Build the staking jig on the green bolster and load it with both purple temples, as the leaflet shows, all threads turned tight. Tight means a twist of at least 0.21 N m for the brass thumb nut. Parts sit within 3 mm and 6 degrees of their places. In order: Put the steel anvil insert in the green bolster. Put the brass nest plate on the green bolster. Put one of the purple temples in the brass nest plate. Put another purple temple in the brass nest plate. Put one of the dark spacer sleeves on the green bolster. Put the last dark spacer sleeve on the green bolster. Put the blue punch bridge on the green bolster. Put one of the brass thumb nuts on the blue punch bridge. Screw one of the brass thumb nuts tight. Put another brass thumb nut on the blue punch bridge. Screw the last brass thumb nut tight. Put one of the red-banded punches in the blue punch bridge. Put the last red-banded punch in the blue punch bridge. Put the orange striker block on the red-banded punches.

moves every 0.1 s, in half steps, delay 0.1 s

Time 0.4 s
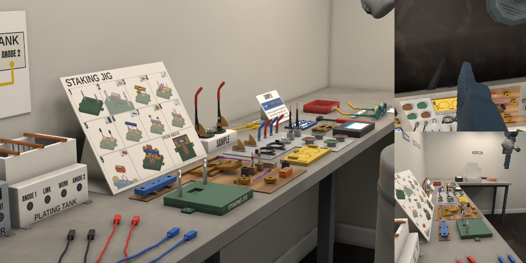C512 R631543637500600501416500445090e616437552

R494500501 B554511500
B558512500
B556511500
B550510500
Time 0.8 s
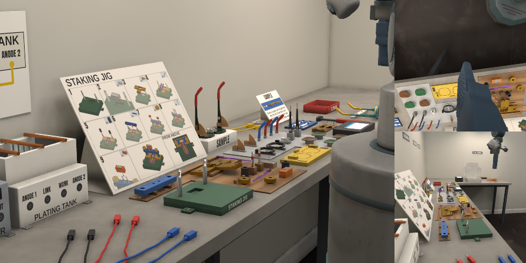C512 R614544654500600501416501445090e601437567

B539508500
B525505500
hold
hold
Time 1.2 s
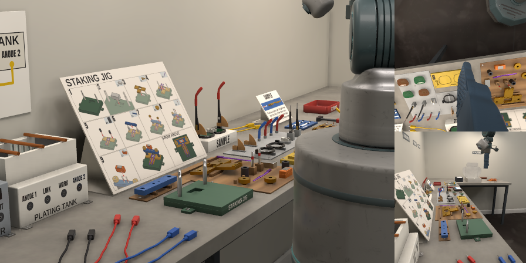C512 R604544665500600501416501445090e589437579

hold
hold
hold
hold
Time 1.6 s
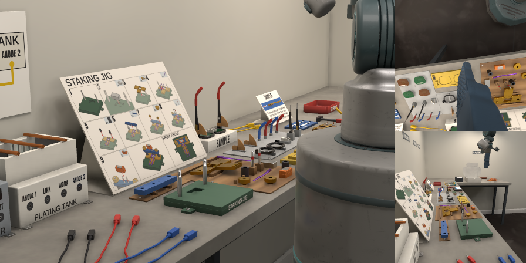C512 R604543664500600501416500445090e589437579

hold
hold
R499502497
R499514497e499520504
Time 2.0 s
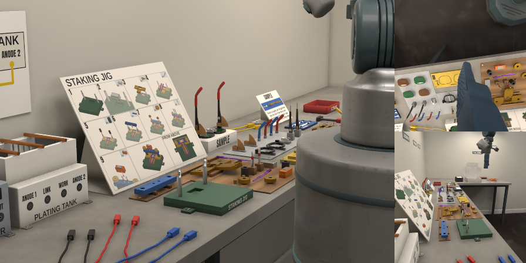C512 R604543664500600501416501445090e589437580

R499530497e499538504
R498544496e499548504
R499550497e500550507
R499550497e500550507
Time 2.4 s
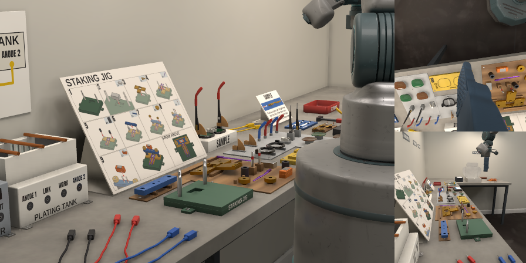C512 R604551664500600501416500445090e589443580

R499544497e501548506
R499538497e501544503
R498536496e501544503
R499538497e501546503
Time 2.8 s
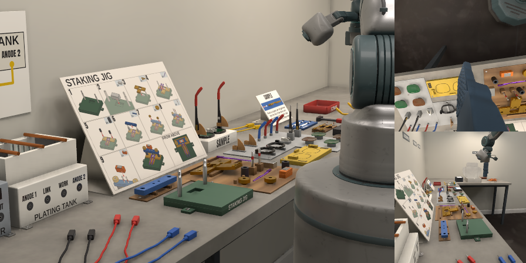C512 R604561664500600501416500445090e589452580

R499542497e499548504
R499540497e501546503
R499538497e501544503
R499528497e500542500
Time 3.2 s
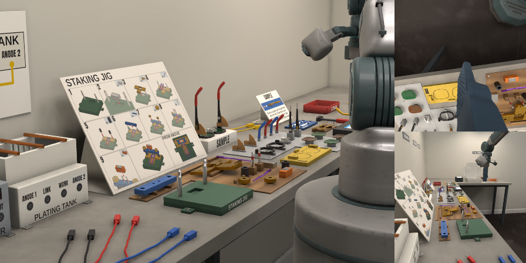C512 R604570664500600501416500445090e589461580

R499516497e500532500
hold
hold
hold
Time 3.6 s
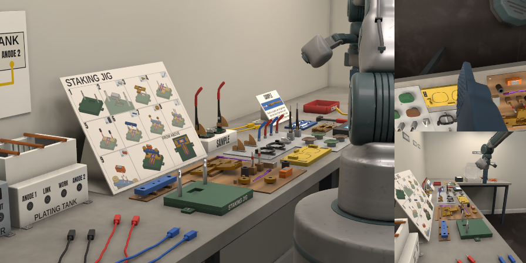C512 R604573664500600501416500445090e589467580

hold
hold
R485504497500484500460
R469512499500466500460
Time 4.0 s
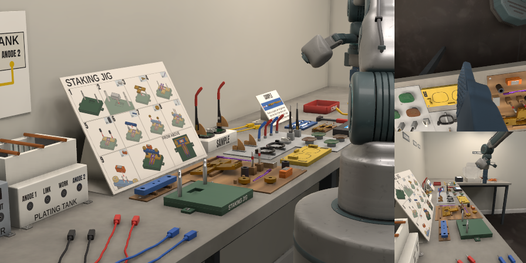C512 R604574664500600501417500444090e589467580

R450522500499446502460
R435528500499430502464
R426532503499420502500
R423534503497416501500
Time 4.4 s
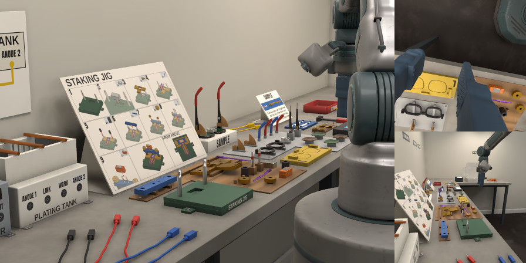C512 R593579665500600500447500415050e585468582

R424536502496416502500
R424536502496416502500
R424536502497416501500
R423536503497416501500
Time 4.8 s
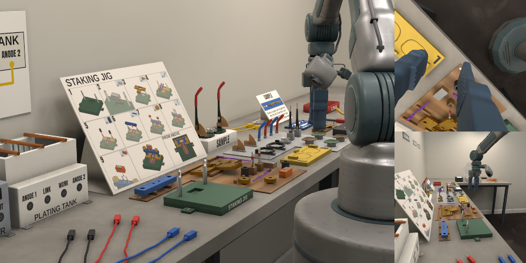C512 R577587666500600497506497400046e578472586

R424540502497418501500
R427542501498418499500
R430544501498422499500
R434544501498428499500
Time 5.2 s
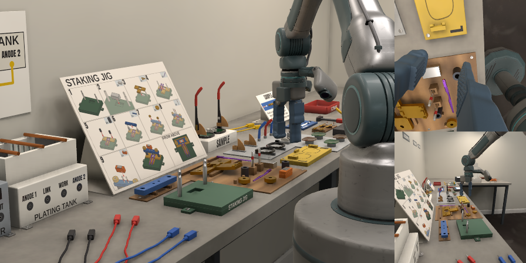C512 R561596667504600496562494422046e570477591

R451540501500446500500
R469534499500466500500
R487518498502486501500
hold
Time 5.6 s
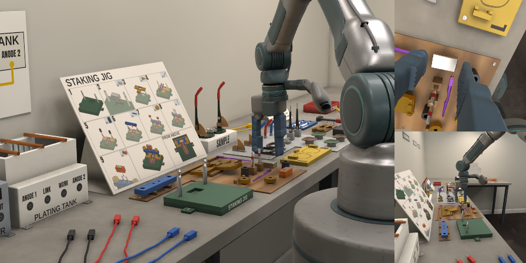C512 R552604668506600496585493448046e563482595

R499496497
R499496497500500500500
hold
hold
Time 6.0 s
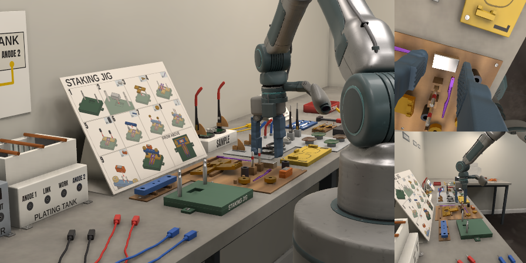C512 R552605668505600497585494448046e563482595

hold
hold
R501496496
R499494494
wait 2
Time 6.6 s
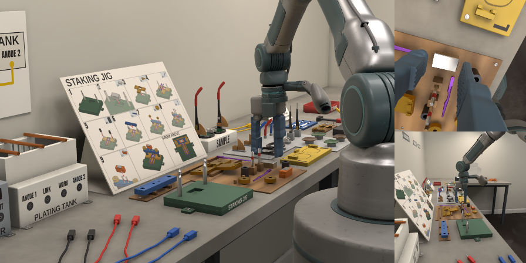C512 R551604667505600497585494448046e563482595

hold
R499504497
R499512494
R499520494
R499524497
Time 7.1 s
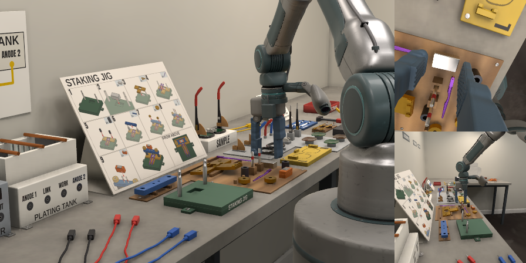C512 R551606667505600496585494448046e563483595

R498522499
R497518501
hold
R498500499
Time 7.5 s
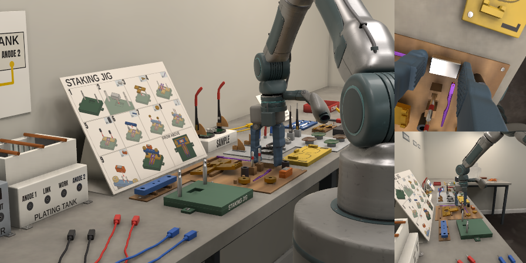C512 R551611667505600496585494448046e562485597

hold
R499498497501502498460
R499498497501502498460
R499498497500500500460
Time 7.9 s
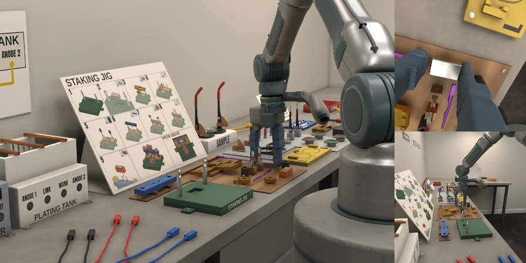C512 R551611667506600497585493447046e562486598

R499496497502500501460
hold
R499496497500500500500
hold
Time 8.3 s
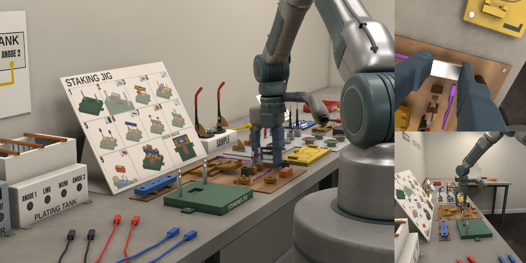C512 R551611667506600497585494447039e562485597

hold
hold
R499480497
R499462497
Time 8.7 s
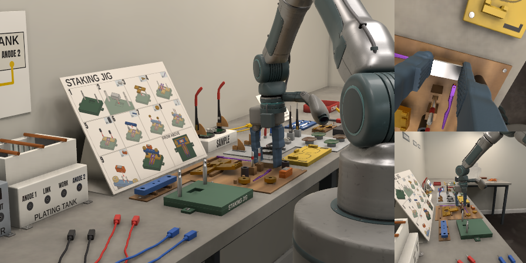C512 R551611667506600497585494447039e562485598

R499442497
R496434495500502500500
R487430484500510500500
R472432467500522500500
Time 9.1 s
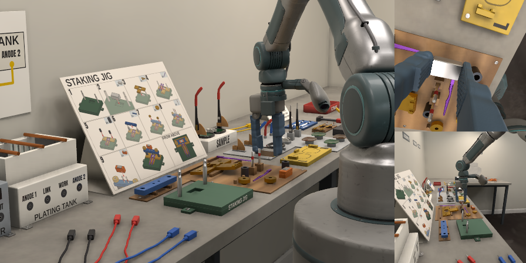C512 R551601667506600497584494447039e563480594

R455440445500534500500
R442450429500546500500
R435462422500552500500
R433468421499552502500
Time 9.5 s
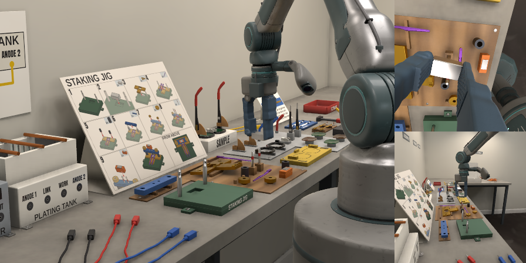C512 R542589657505600496570494429039e560471584

R434474419497554501500
R432480418497554501500
R431484417499554502500
R431488417499554502500
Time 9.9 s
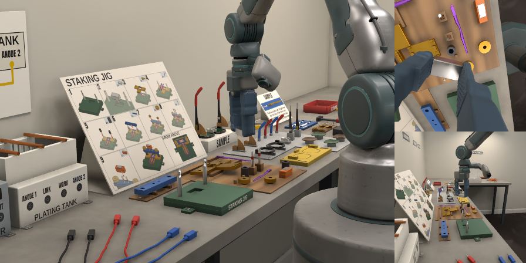C512 R528584641503600495537494407039e556464573

R431492417499556502500
R431496420499556502500
R431500420499554502500
R432504418499554502500
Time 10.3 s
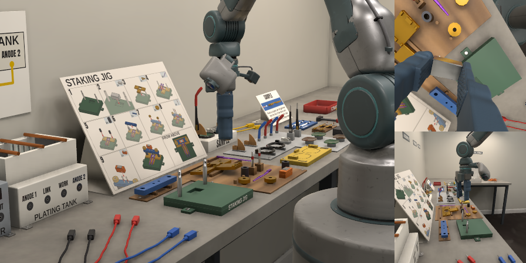C512 R514583624500600494498494400039e552460563

R432512418501554503500
R436522423501552503500
R448536438499542502500
R463548455499530502500
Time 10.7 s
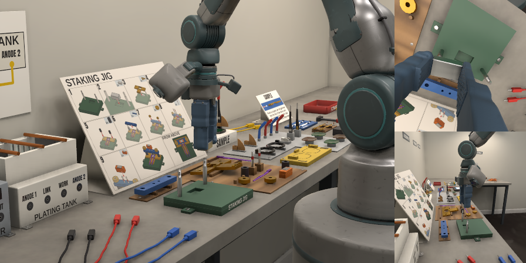C512 R500586608497600495460494409039e547458556

R481548478499516502500
R494536491
R503518499
hold
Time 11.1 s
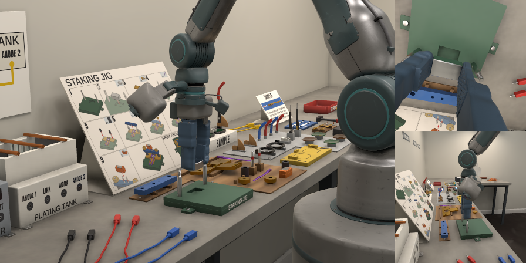C512 R494595602496600494447493415039e541461558

R503496499
hold
hold
hold
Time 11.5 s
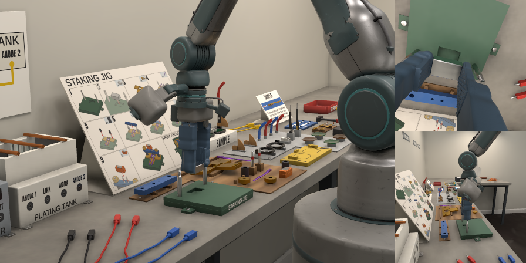C512 R494596602496600495448493415039e541461559

R503498499
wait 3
R503498499502502501500
R502500497
R502514497502500501500
R501530498
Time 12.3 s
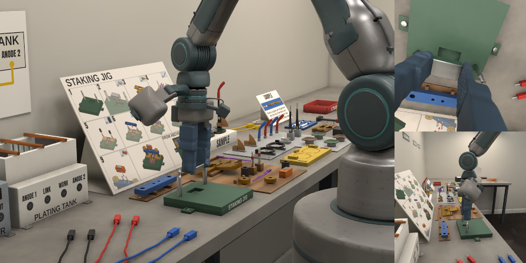C512 R495597602495600495447493416039e541461558

R503536499
R503528499
R504514498
R501502498
